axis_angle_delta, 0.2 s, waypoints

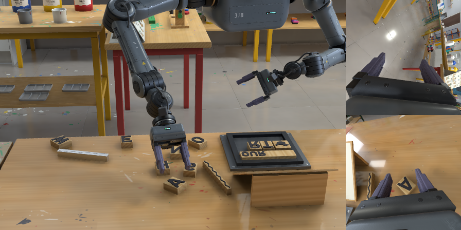R 649 -492 76, 83 -2 -56, -3 -100 -1, 64. L 115 -42 42, -32 -81 -49, -70 -15 70, 94. Base. Camera 1776 -816 760, -88 25 -41, 28 96 -1

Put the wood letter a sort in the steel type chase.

right position: 0.0 0.1 -0.1; rotation: -0.02 -0.07 -1.00 14.0
left position: -0.1 0.0 0.0
base: 0.0 0.0 0.0
